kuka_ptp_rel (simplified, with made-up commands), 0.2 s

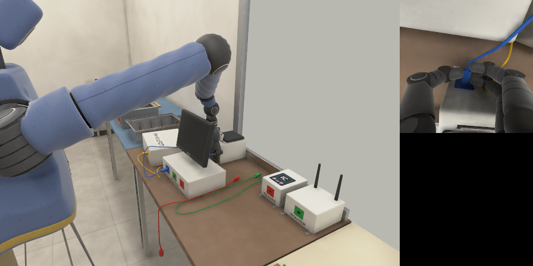R joints 110 4 -127 84 -55 21 77, 840 85 41, 3 2 -100, -7 100 2, 9, tips 0 -16 158, 15 14 159, -15 17 160. Torso joints 636. Base. Camera 159 -929 658, 48 80 -37, 86 -52 0

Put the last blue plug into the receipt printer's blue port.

PTP_REL {A1 -0.04, A2 0.01, A3 -0.01, A4 -0.33, A5 -0.08, A6 0.16, A7 -0.05}
GRIP(0.0)
SET_thumb({thumb_x 0.0, thumb_y 3.6, thumb_z -1.8})
SET_index({index_x 0.0, index_y -2.3, index_z -1.1})
SET_middle({middle_x 0.0, middle_y -2.8, middle_z -1.8})
